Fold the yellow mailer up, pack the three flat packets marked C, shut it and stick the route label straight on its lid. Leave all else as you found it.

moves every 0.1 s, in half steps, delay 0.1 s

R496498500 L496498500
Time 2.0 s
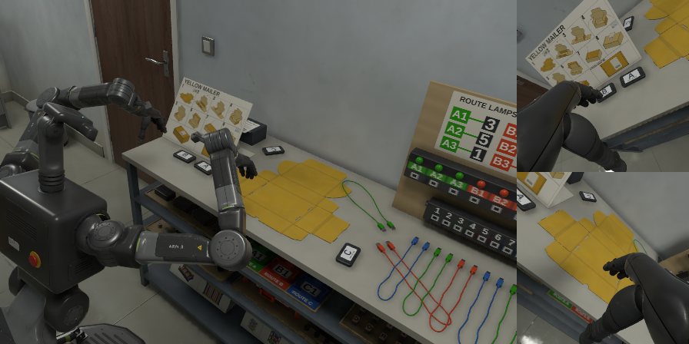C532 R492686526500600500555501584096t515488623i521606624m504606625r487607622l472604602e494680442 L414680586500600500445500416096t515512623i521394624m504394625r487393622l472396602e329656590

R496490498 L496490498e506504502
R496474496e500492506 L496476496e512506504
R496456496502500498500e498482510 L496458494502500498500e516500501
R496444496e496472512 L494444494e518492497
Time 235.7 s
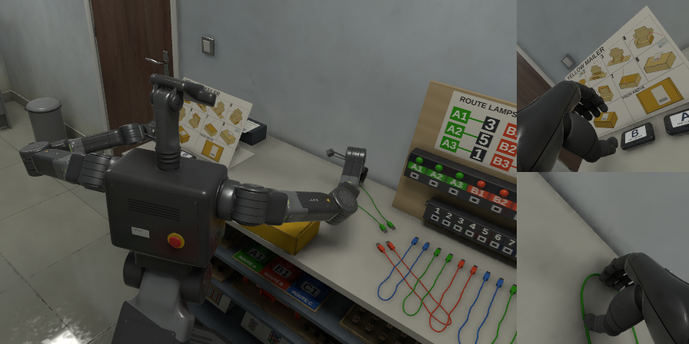C532 R610732601500600501545499590061t516507624i521584625m504583626r487583621l472586610e574689505 L423699616525582551464557426042t515481624i521425625m504425625r488424622l472422609e331683541

R497460482t500497500i500507500m500508500r500508500l500506498
R495450480t501496501i500512500m500512500r500512500l500512496
R497446476t502502501i500504500m500504500r500504500l500507498
R501440474t501500500i500503499m500504499r500503500l500504498
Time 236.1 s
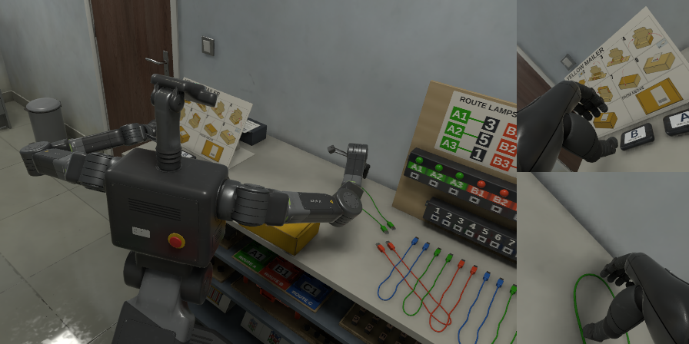C532 R610724597501600501545498589082t514497624i521594626m504594626r487595622l473594607e578686500 L424699616525582551464557426042t515481624i521425625m504425625r488424622l472422609e331683541

R503440474m500502500r500502500
R499460482i500502500m500502500
hold
R498496498l500499501
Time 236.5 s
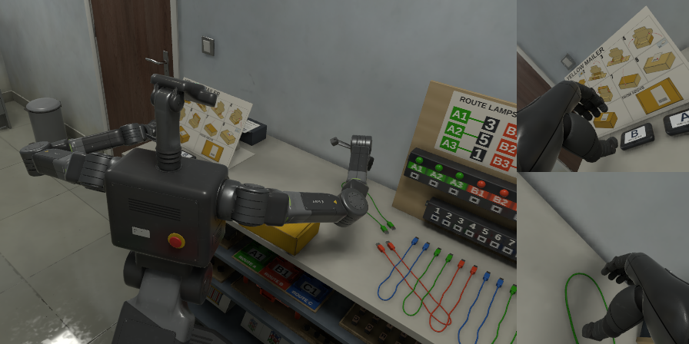C532 R610715593501600501545498589083t515498624i521596625m504596625r487596622l473597606e579684497 L424699616525582551464557426042t515481624i521425625m504425625r488424622l472422609e331683541

hold
Rl500501500
R498498498
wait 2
R498498496
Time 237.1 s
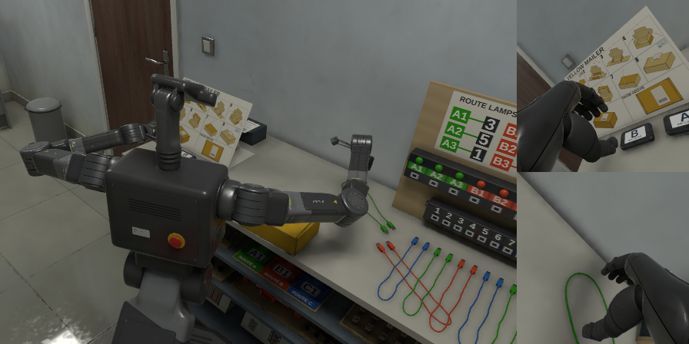C532 R610715594500600501545499590083t515498624i521596626m504596625r487596622l473597606e579684497 L424699616525582551464557426042t515481624i521425625m504425625r488424622l472422609e331683541

hold
R498496498
hold
hold
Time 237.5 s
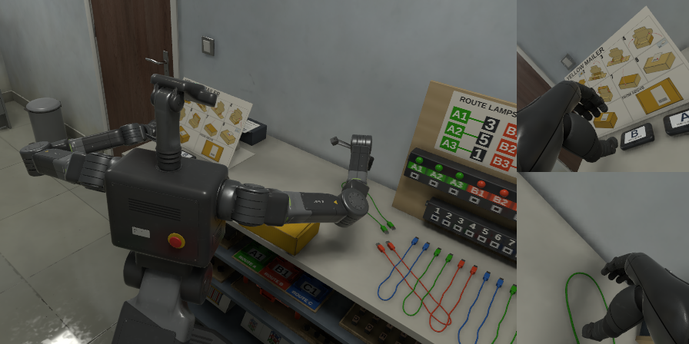C532 R610715593500600501545499590083t515498624i521596626m504596625r487596622l473597606e580684497 L424699616525582551464557426042t515481624i521425625m504425625r488424622l472422609e331683541

R505486480506494498500t500502500r500497500l500498501
R511476462512486496500t500510501i500496501m500498500r500495500l500496502
R516468447516482493500t500503500i500498500r500499500l500498501
R514470447516480495500t500505500i500497500m500495500r500495500l500496502
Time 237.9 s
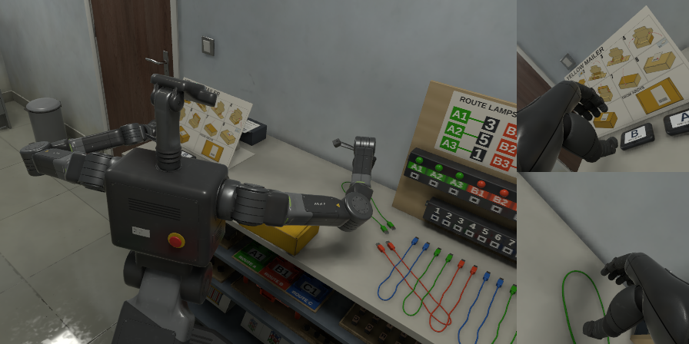C532 R612711588503600508537492592075t515504625i521593626m504595625r487593622l473594608e583683488 L424699616525582551464557426042t515481624i521425625m504425625r488424622l472422609e331683541

R514470449516482495500m500495500
R514470451516482495500t500504500i500497500m500495500r500495500l500496501
R516472449516482495500t500503500i500497500m500495500r500496500l500497501
R516474447514480497500t500504500i500495500m500495500r500495500l500496500
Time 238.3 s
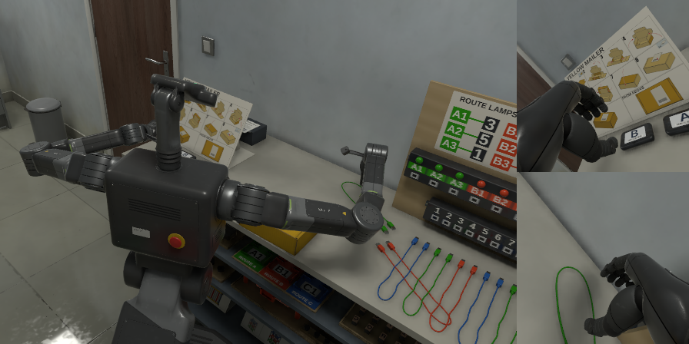C532 R615706579505598518526481595068t515506624i521591626m504589625r487588622l473589609e585681477 L424699616525582551464557426042t515481624i521425625m504425625r488424622l472422609e331683541

R518478441514480497500t500504500i500497500m500495500
R520480437514480499500t500504500i500495500m500495500r500495500l500496500
R522482435514480499500t500504500m500495500l500497500
R521484433514478499500t500504500i500495500m500495500r500495500l500495500
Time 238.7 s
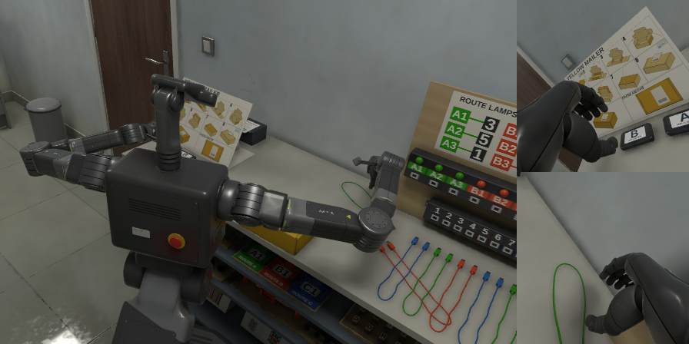C532 R620702566503595530511470595057t515511624i521584626m504582625r487582622l473584609e586671458 L424699616525582551464557426042t515481624i521425625m504425625r488424622l472422609e331683541

R519486433514478501500t500504500i500496500m500496500
R521486433514478501500t500504500i500496500m500495500r500495500l500496500e492432460
R523486433514478501500t500504500i500495500l500497500e491450470
R523484433514478499500t500504500i500495500m500495500r500495500l500495500e491472474
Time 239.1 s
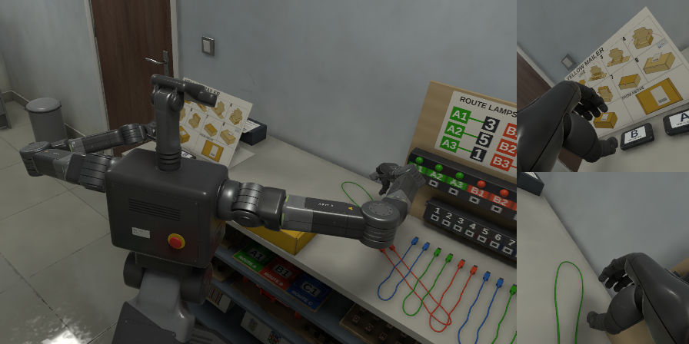C532 R624700554498593538498462593047t515516624i521580626m504576625r487577622l473579609e585660451 L424699616525582551464557426042t515481624i521425625m504425625r488424622l472422609e331683541

R521486431514478499500t500504500i500494500e493486478
R520486437514480501500i500497500m500499500l500498500e495508482
R512492459508486502500t501515497i500492498m500496499
Rt500503499i500497499m500499499
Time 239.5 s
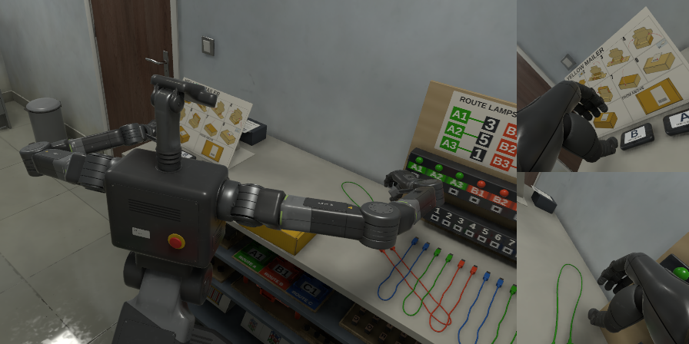C532 R629697540492588547485453587034t515523624i521572625m504572625r487573622l473575609e584657446 L424698616525582551464557426042t515481624i521425625m504425625r488424622l472422609e331683541

R496500500t500498500i500501500m500501500
Ri500503501m500502501
R498498502500500500500
R498498502
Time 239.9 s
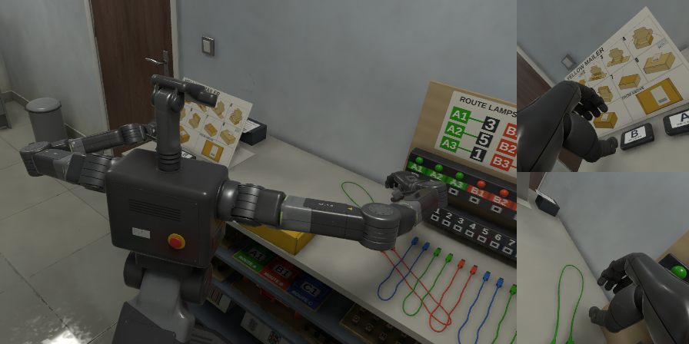C532 R628697540491588546484453587036t515522624i521573625m504573625r487573622l473575609e584657446 L424699616525582551464557426042t515481624i521425625m504425625r488424622l472422609e331683541

B501503501
B506512504
B512524508
B518536512
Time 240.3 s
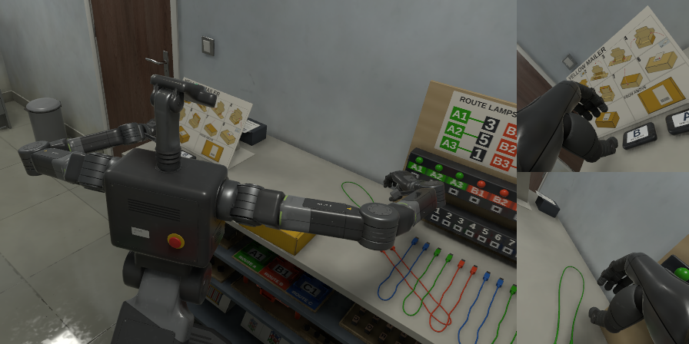C532 R626698543491588547484452586036t515522624i521573626m504573626r487573622l473575609e582657448 L421698617525582552464557426042t515481624i521425625m504425625r488424622l472422609e329683541

B523547515
B526554517
B528557518
B527556518
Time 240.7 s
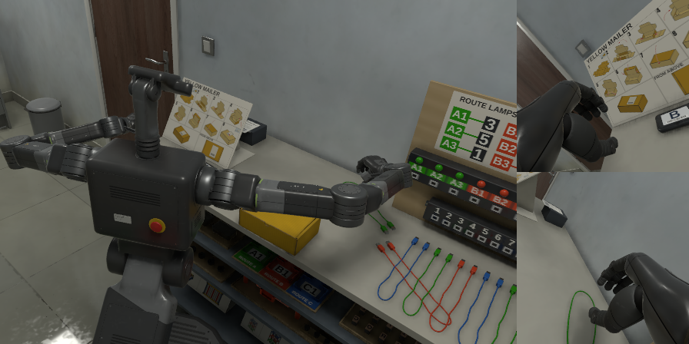C532 R605697566489588546480453586036t515522624i521573626m504573626r487573622l473575609e568657466 L396699631522582552468557424042t515481624i521425625m504425625r488424622l472422609e311683549

B525552517
B522546515
B518537512
B512525508
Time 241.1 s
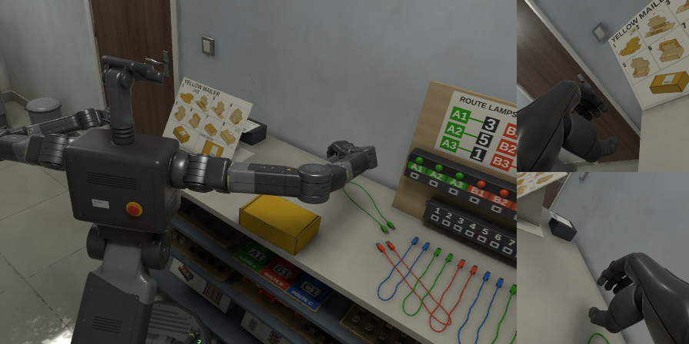C532 R582697589487588545476453585036t515522624i521573626m504573626r487573622l473575609e549657488 L371699644520582553471557423042t515481624i521425625m504425625r488424622l472422609e289683558

B506512504
B505507503
B509512505
B517524509
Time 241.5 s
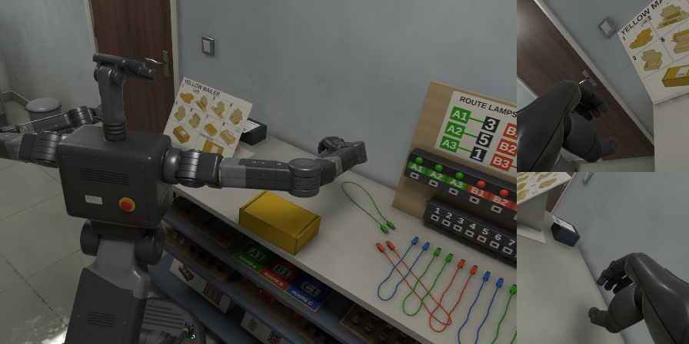C532 R576698595486588545475452584036t515521624i521573626m504573626r487573622l473575609e542657497 L364698646519582554472557423042t515481624i521425625m504425625r488424622l472422609e279683562

B525535513
B532544516
B535550518
B537552519
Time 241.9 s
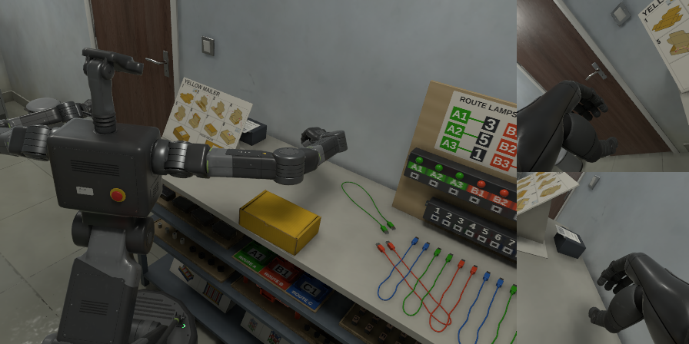C532 R555697619484588544470453583036t515521624i521573626m504573626r487573622l473575609e526657518 L340699660517582554476557421042t515481624i521425625m504425625r488424622l472422609e261683570

B536550518
B533546517
B528541515
B522531512
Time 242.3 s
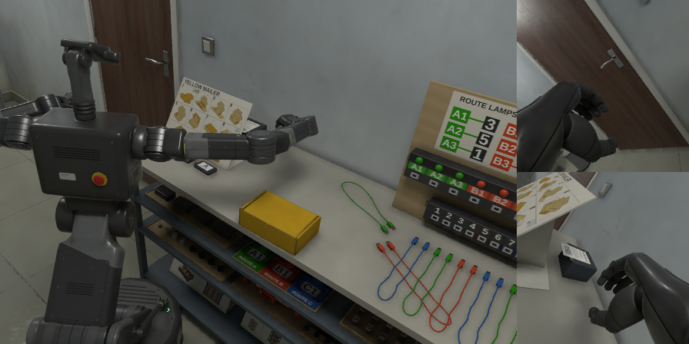C532 R531697643482588543466453582036t515521624i521573626m504573626r487573622l473575609e508657541 L316699674514582555480557420042t515481624i521425625m504425625r488424622l472422609e241683580

B515521508
B507510504
hold
hold
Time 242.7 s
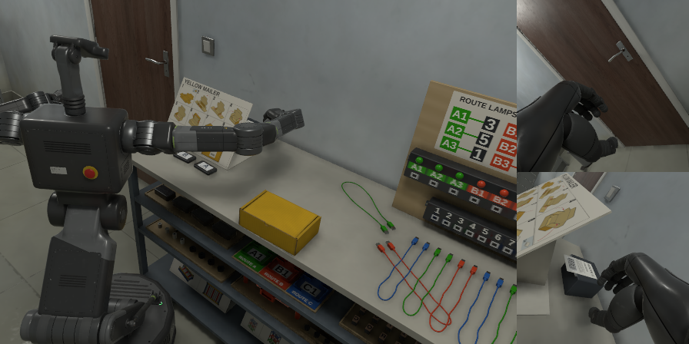C532 R524697650482588543465453581036t515521624i521573626m504573626r487573622l473575609e503657547 L307699677513582555482557420042t515481624i521425625m504425625r488424622l472422609e235683582

hold
hold
hold
hold
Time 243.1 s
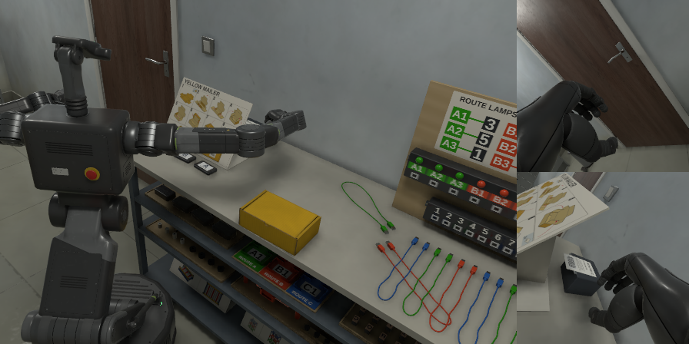C532 R525697649481588543465453581036t515521624i521573626m504573626r487573622l473575609e503657547 L309698676513582556481557420042t515481624i521425625m504425625r488424622l472422609e235683582

hold
hold
hold
hold
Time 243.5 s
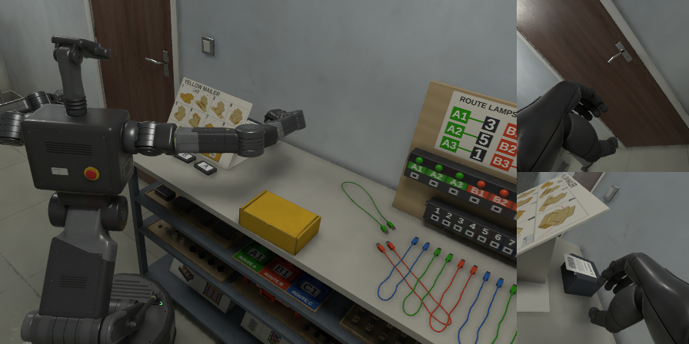C532 R525697649481588543465453581036t515521624i521573626m504573626r487573622l473575609e503657547 L309698676513582556481557420042t515481624i521425625m504425625r488424622l472422609e235683582

hold
R494496506500498500500
R486496513502496500500
R479496523504494498500
R473494531504492498500
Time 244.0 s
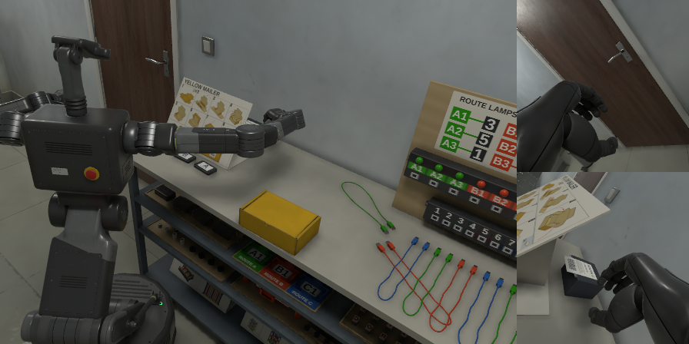C532 R523697651480588544463452580036t515521624i521573626m504573626r487573622l473575609e503659548 L309698676513582556481557420042t515481624i521425625m504425625r488424622l472422609e235683582

R467494537506488500500
R462494541508488500500
R460496542510488502500
R459498540510488502500e499538530 Le500498500
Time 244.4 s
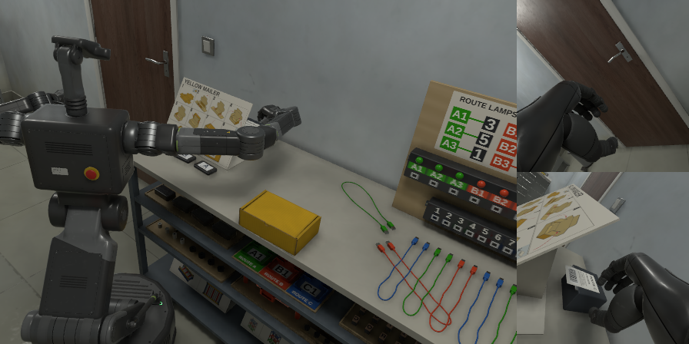C532 R517696658477586546457449575036t515521624i521573626m504573626r487573622l473575609e503663552 L309699676513582556481557420042t515481624i521425625m504425625r488424622l472422609e235683582

R465500535510490504500e497548530
R471506529510492506500e493558522
R479508523512496506500e493562518
R489508514510498506500e491556514
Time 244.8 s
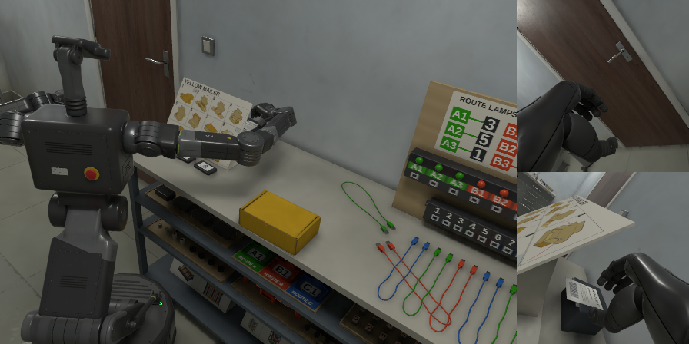C532 R510697665471582550454442568036t515521624i521573626m504573626r487573622l473575609e502672558 L308699676513582556481557420042t515481624i521425625m504425625r488424622l472422609e235683582

R498514506510502508500e488558506
R506514498508504508500e488554502
R512520492506506508500e488550496
R516518487506508508500e490544494
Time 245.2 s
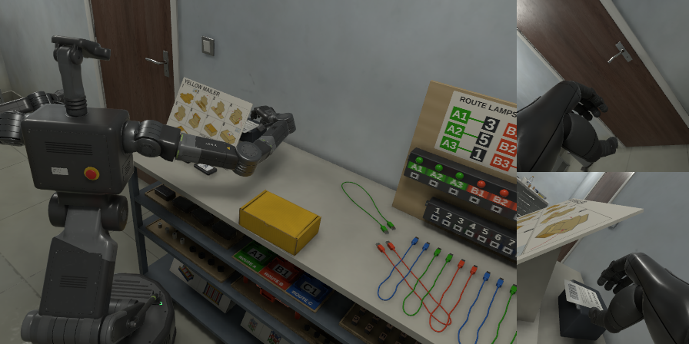C532 R510700666469577556458436565036t515521624i521573626m504573626r487573622l473575609e500683560 L309699676513582556481557420042t515481624i521425625m504425625r488424622l472422609e235683582

R517520485504508506500e488540492
R515516485504506506500e490532494
R512512488502504504500e492522496
R508508492500504502500e496514496
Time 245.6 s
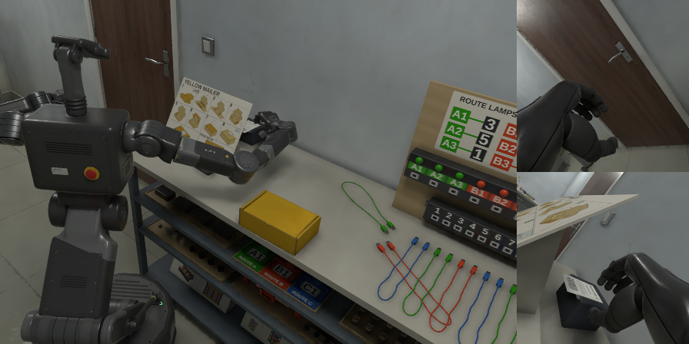C532 R515705663468573560465432564036t515521624i521573626m504573626r487573622l473575609e498693558 L309699676513582556481557420042t515481624i521425625m504425625r488424622l472422609e235683582

R504502496
hold
hold
hold
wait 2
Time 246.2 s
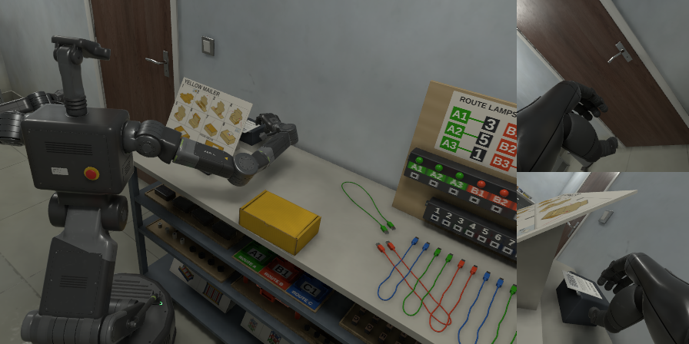C532 R515705663468573560466432565036t515521624i521573626m504573626r487573622l473575609e497693558 L309699676513582556481557420042t515481624i521425625m504425625r488424622l472422609e235683582

R496496502
hold
hold
hold
R482516507512500506500i500499500m500499500r500499500l500499500
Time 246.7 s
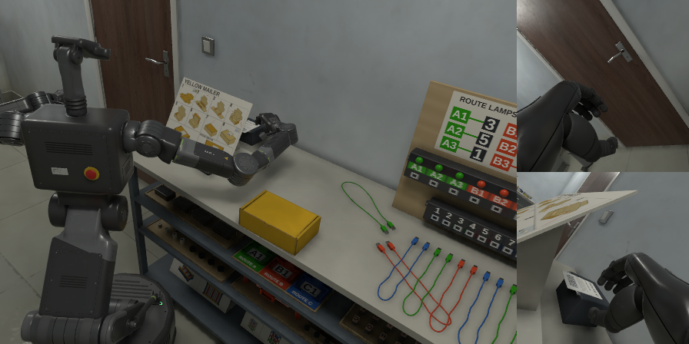C532 R515705663468573560466432565036t515521624i521573626m504573626r487573622l473575609e497693558 L309699676513582556481557420042t515481624i521425625m504425625r488424622l472422609e235683582

R464532513524498511500t500506499i500496499m500497499r500497500l500497500
R455544518529498515500t500502501i500497500m500497500l500498500
R457538520527500515500t500505500i500497500m500498500r500498500l500498500
R461534521523500513500t501515496i500492498m500495498
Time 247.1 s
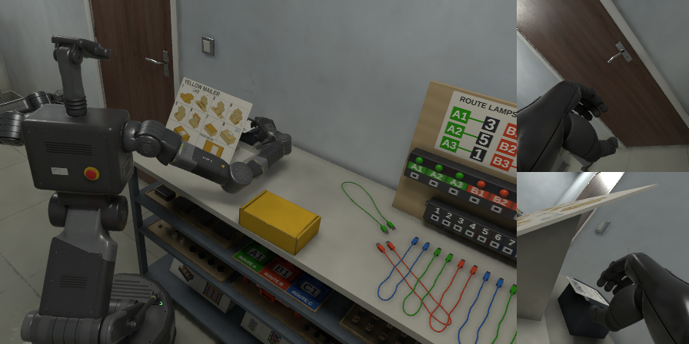C532 R507712666462559571472419552030t515525624i521569625m504570625r487570622l472573609e490707560 L309699676513582556481557420042t515481624i521425625m504425625r488424622l472422609e235683582

R465526523518498509500t500503500i500498500m500499500r500499500l500498500
R471516525512498506500t500504500i500498500m500498500
R475512527508500504500t499492502i500504501m500502501r500499500
R481506529506500504500i500502500m500500501
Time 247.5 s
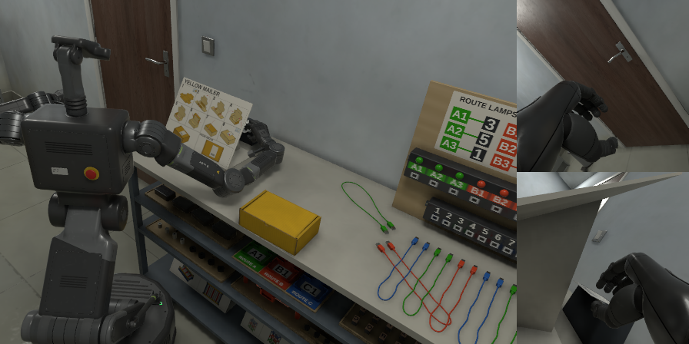C532 R501716672459549577476413543021t515531624i521566625m504568625r487569622l472571609e485714565 L308699676513582556481557420042t515481624i521425625m504425625r488424622l472422609e235683582

R483502529t500496501i500501501r500499500l500499500
R483500529502500502500m500499500
R483500527i500499500
R489500518e498498512
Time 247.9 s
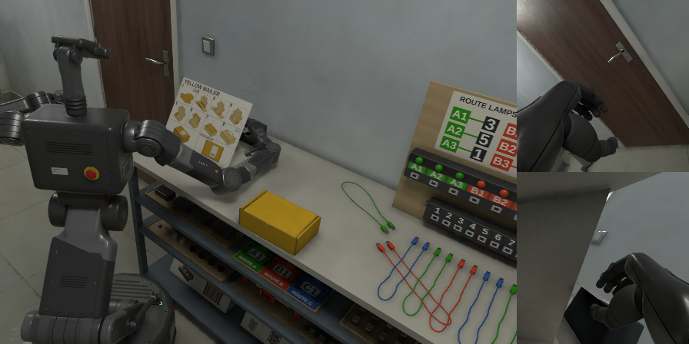C532 R498717677458547577478412541026t515527625i521568626m504568626r487568622l472570609e483715569 L308699676513582556481557420042t515481624i521425625m504425625r488424622l472422609e235683582

hold
hold
hold
hold
hold
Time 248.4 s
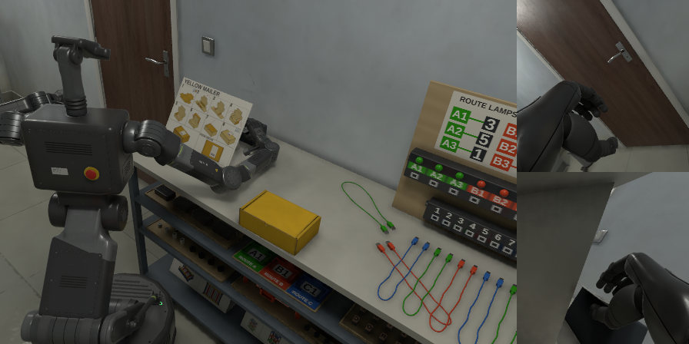C532 R498717679458547578478412541025t515527625i521567625m504568625r487568622l472570609e483715571 L308699676513582556481557420042t515481624i521425625m504425625r488424622l472422609e235683582

R500498498
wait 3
Rt500505500i500495500m500495500r500495500l500495500
hold
Rt500505500i500495500m500495500r500495500l500495500
Rt500505500i500495500m500494500r500495500l500495500
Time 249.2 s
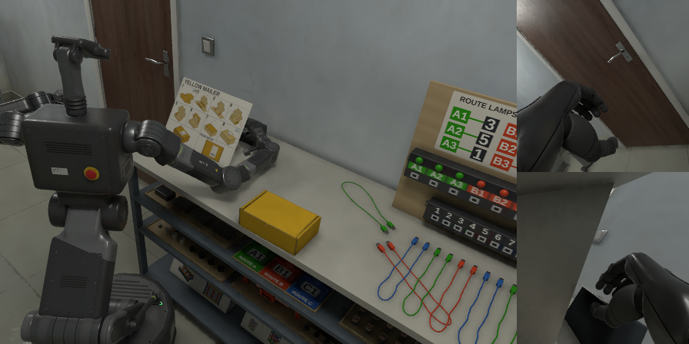C532 R498717679458547578478412541018t515530625i521563625m504564626r487564622l472566609e483715571 L308699676513582556481557420042t515481624i521425625m504425625r488424622l472422609e235683582

Rt500505500i500495500m500495500r500495500l500495500
Rt500505500i500495500m500494500r500495500l500495500
Rt500505500i500495500m500494500r500494500l500495500
Rt500505500i500495500m500494500r500494500l500495500
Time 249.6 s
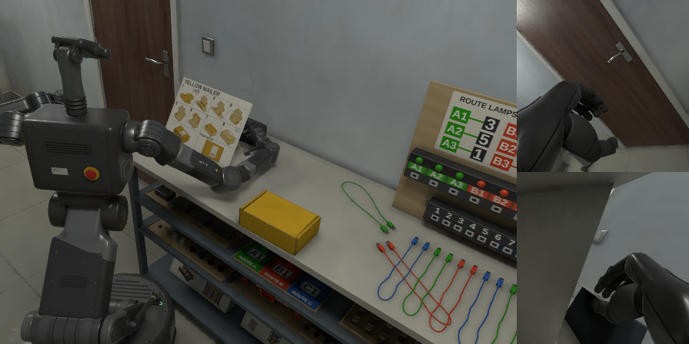C532 R498717679458547578478412541005t515537625i521557626m504556626r487558622l472559609e483715571 L308699676513582556481557420042t515481624i521425625m504425625r488424622l472422609e235683582

Rt500505500i500494500m500495500r500494500l501495500
Rt500504498i500498499m500498498r500494500l501494500
Rt501510495i499496497m500497497r501498499
R498500500500500500500t502516493i499493496m501495497r501496498l500497500
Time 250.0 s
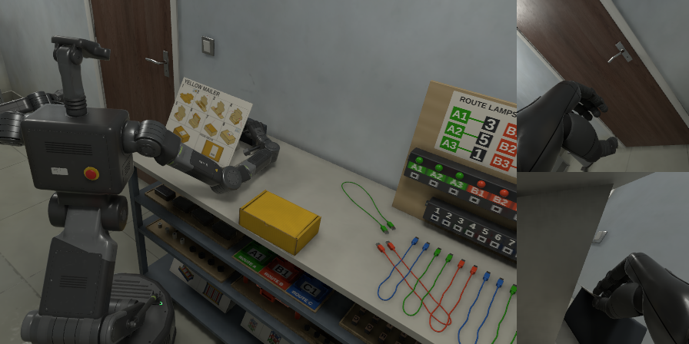C532 R498716679458547578478412541000t515539625i521552626m504554626r487552623l473552609e483715571 L308699676513582556481557420042t515481624i521425625m504425625r488424622l472422609e235683582

R500496498t502517494i499493496r501496498
R500486492t502515495i500491496r500497499
R501474486m500495498
R507464480i499489496m500494498r501497499l500499500
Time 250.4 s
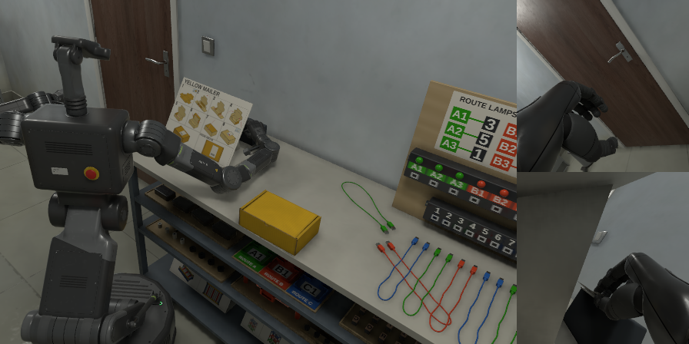C532 R498715678458547578478412541000t515542624i521554625m504553625r487551622l472551609e483714569 L308699677513582555481557420042t515481624i521425625m504425625r488424622l472422609e235683582

R515454475
R521454475
R529452473498502498500
R535450471494502496500e531464473
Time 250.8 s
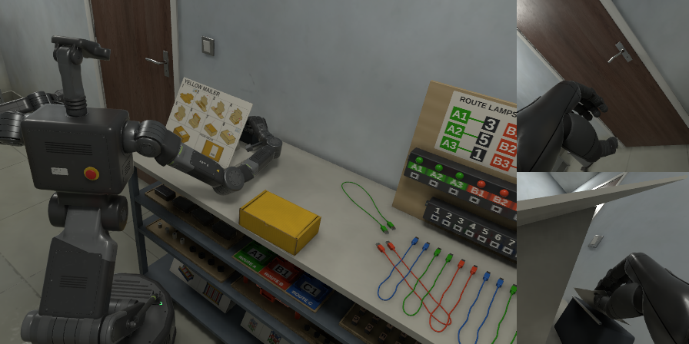C532 R501707673458547578478412541000t515542624i520554626m504552625r488550622l472550609e487711565 L308699676513582556481557420042t515481624i521425625m504425625r488424622l472422609e235683582

R539448469492500496500e533456475
R541446466492500496500e531454479
R533458475e521466485
R516478487498502498500e512482492
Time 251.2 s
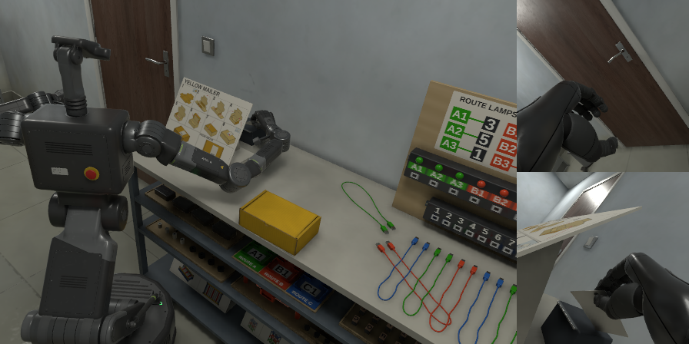C532 R509698668460552576476414546000t515542624i520554626m504552625r488550621l472550609e492704561 L309699676513582556481557420042t515481624i521425625m504425625r488424622l472422609e235683582

Re502498498
hold
hold
hold
